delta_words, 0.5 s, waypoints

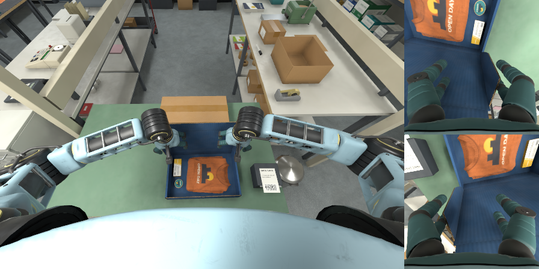R 123 542 266, -1 98 20, -99 -4 14, 84, tips 18 -51 131, 19 50 131, -19 51 131, -19 -50 131. L -121 542 259, 0 98 20, -98 4 -20, 85, tips 19 50 131, 19 -51 131, -19 -51 131, -19 50 131. Base. Head 0 60. Camera 803, 0 87 50, 100 0 0

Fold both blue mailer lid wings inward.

R left 26 up 1 away 2 ccw 1 open 1t500500500i500500500m500501501r500507501 L right 25 away 3 cw 1 open 1t500500500i500500500m500500500r500492500 E499500
